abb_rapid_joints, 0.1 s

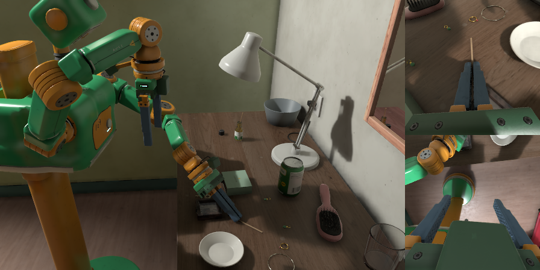R joints 149 28 -116 77 138 -108 44, 328 -149 285, -1 0 -100, 0 -100 0, 80. L joints 70 -5 -91 59 -151 42 58, 536 -119 14, 69 -39 -60, -50 -87 -1, 3. Torso joints 670. Camera 528 -796 640, -11 87 -48, 99 12 0
T_ROB_R: MoveAbsJ [148.8,28.0,-115.8,76.6,137.9,-108.2,44.4], vmax, fine, tool0;
T_ROB_R: g_MoveTo 80.0;
T_ROB_L: MoveAbsJ [69.8,-4.7,-90.7,58.6,-151.4,42.1,57.8], vmax, fine, tool0;
T_ROB_L: g_MoveTo 2.9;
Set_torso [670.1];

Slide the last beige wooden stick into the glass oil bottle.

T_ROB_R: MoveAbsJ [148.8,28.0,-115.8,76.6,137.9,-108.3,44.4], vmax, fine, tool0;
T_ROB_L: MoveAbsJ [70.1,-4.2,-90.6,58.9,-150.7,42.2,57.2], vmax, fine, tool0;
T_ROB_L: g_MoveTo 0.0;
